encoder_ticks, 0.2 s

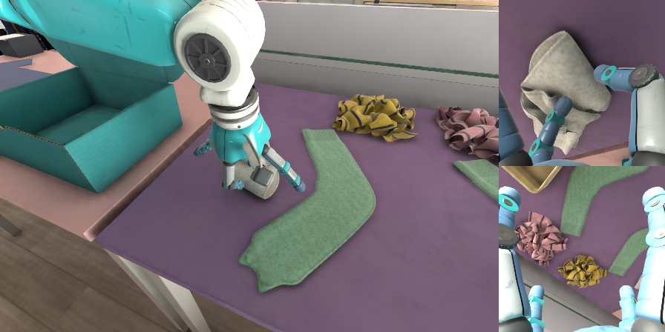R joints 78 66 -44 89 95 -115 -48, 477 -345 1174, 0 0 -100, 0 100 0, 126, tips 0 -73 123, 72 0 123, 0 72 123, -72 0 123. L joints 59 41 -79 112 52 -79 82, 402 137 834, 21 -1 -98, -97 7 -21, 33, tips 0 24 122, 94 0 110, 0 -22 122, -96 0 109. Torso joints 490. Base. Head 22 42. Camera 154 31 1091, 69 28 -67, 37 -93 0
2936,2798,1551,3066,3127,734,1501,126,0,-73,123,72,0,123,0,72,123,-72,0,123,2720,2509,1151,3317,2635,1146,2976,33,0,24,122,94,0,110,0,-22,122,-96,0,109,490,0,0,2048,2297,2525

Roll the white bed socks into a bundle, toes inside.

2936,2798,1551,3065,3127,734,1501,126,0,-73,123,72,0,123,0,72,123,-72,0,123,2713,2504,1147,3302,2626,1157,2969,36,0,25,123,96,0,108,0,-25,123,-97,0,108,490,0,0,2048,2296,2525
